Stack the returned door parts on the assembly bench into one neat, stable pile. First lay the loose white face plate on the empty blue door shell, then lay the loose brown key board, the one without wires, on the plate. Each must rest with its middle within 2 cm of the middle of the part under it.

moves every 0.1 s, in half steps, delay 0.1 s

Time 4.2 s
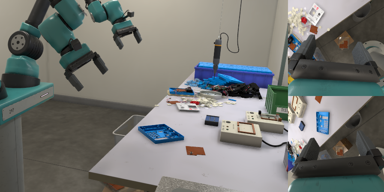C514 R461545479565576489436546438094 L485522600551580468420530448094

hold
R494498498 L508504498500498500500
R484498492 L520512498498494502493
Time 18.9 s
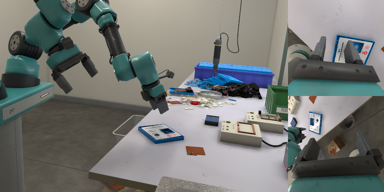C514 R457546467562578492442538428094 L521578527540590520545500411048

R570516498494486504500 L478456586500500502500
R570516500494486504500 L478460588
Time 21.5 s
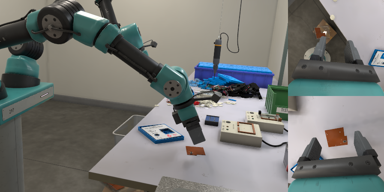C514 R548586469545589497494500400084 L505554591539590520545500411048

R504542502
R502534502 L500500502
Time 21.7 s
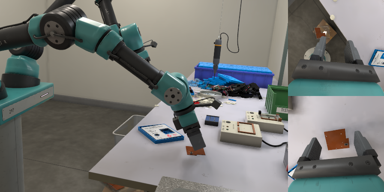C514 R549591470545589498495500400084 L505554591539590520545500411048

R500524502
R500514500
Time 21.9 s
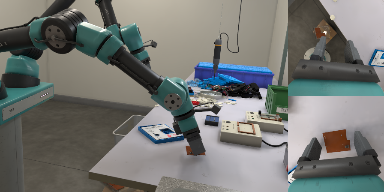C514 R549594470545589498495500400084 L505554591539590520545500411048

R500508500
hold
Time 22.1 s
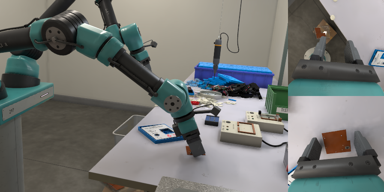C514 R549595470545589498495500400084 L505554591539590520545500411048

hold
R500504500500498500479
hold
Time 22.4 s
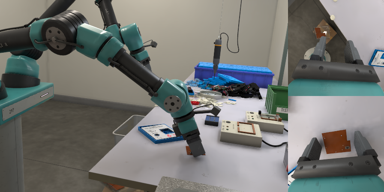C514 R549595470545589498495500400084 L505554591539590520545500411048

R500504500500500500500
hold
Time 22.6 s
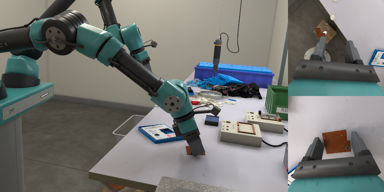C514 R549595470546589498495500400067 L505554591539590520545500411048

hold
hold
R500504502500500500494
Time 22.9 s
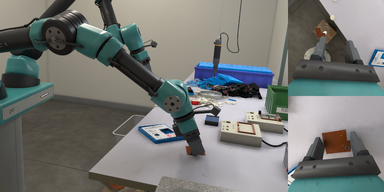C514 R549595470546589498495500400067 L505554591539590520545500411048

hold
hold
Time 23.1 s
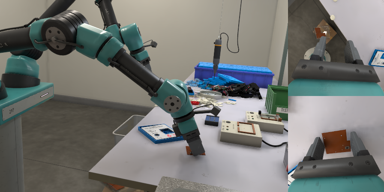C514 R549595470546589498495500400067 L505554591539590520545500411048

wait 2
R500494502
R496482506
R490468514500508500500
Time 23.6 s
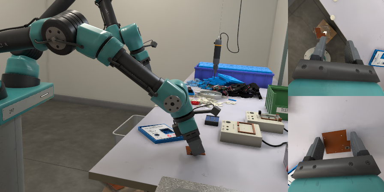C514 R549595470545589498495500400067 L505554591539590520545500411048

R482460522500518500500
R476462528500526500500
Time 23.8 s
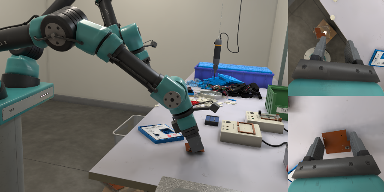C514 R548591471546589497493500400067 L505554591539590520545500411048

R472468532500532500500
R472476534500536502500
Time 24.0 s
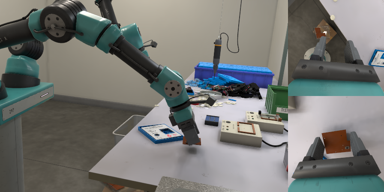C514 R545587474545589492483500401067 L505554591539590520545500411048

R472480534500538502500
R470484532500538500500
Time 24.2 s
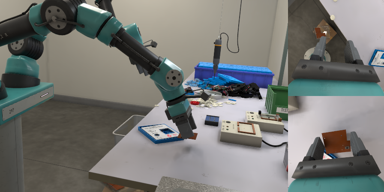C514 R542584478544589487470500405067 L505554591539590520545500411048

R470486534500538500500
R470488534500536502500
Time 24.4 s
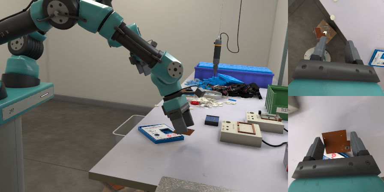C514 R539583482541589480457500410067 L505554591539590520545500411048

R470490534498536502500
R470492534500538500500
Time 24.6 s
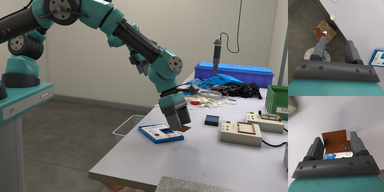C514 R535581486538589475445500417067 L505554591539590520545500411048

R468494536500538500500
R468498536500536500500
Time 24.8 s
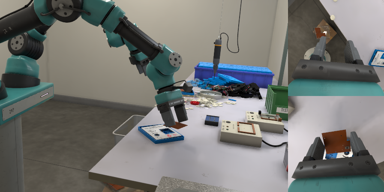C514 R532580489534589470433500425067 L505554591539590520545500411048

R468502540500536500500
R470506536500532502500
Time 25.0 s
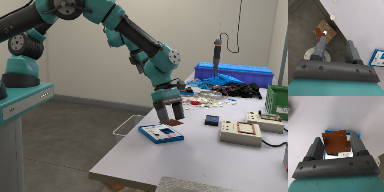C514 R528580493530589465424500435067 L505554591539590520545500411048

R474510530500526502500
R480516520500520500500
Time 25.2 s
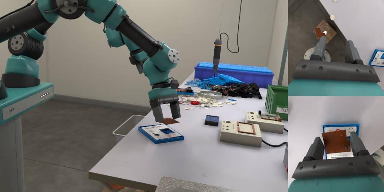C514 R525580497525589462416500446067 L505554591539590520545500411048

R488516512500514500500
R496512504500508500500
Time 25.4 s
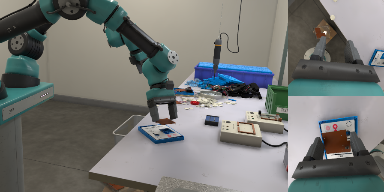C514 R523582500522589460412500452067 L505554591539590520545500411048

hold
R500500500
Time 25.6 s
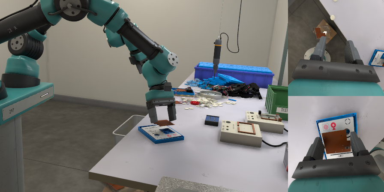C514 R522584500520589459410500456067 L505554591539590520545500411048

hold
R500502500
R498512502
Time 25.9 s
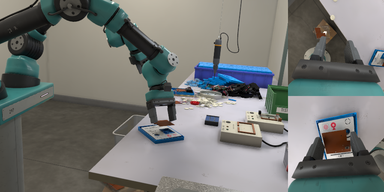C514 R522584500520589459410500456067 L505554591539590520545500411048

R494520504
R494526504
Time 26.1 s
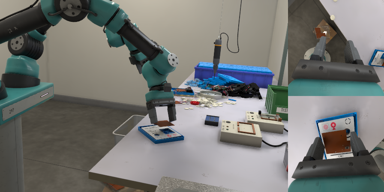C514 R522585500520589459410500456067 L505554591539590520545500411048

R498526502
R498522500
